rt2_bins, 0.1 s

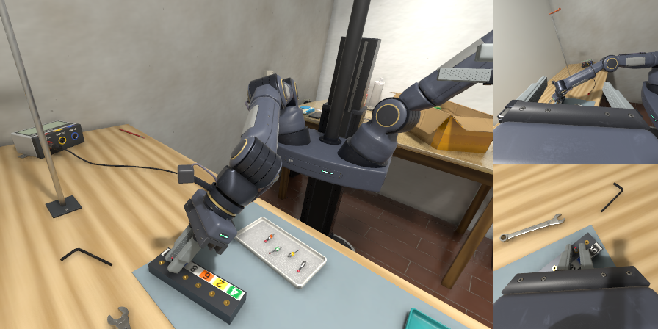R 777 -38 46, 54 -34 -77, -53 -85 0, 14. L 457 280 388, 27 -96 -7, -92 -23 -32, 110. Camera 994 225 405, -77 -46 -45, -54 84 7

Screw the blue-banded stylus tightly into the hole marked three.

0 128 128 128 128 128 147 222 128 128 128 128 128 128 0
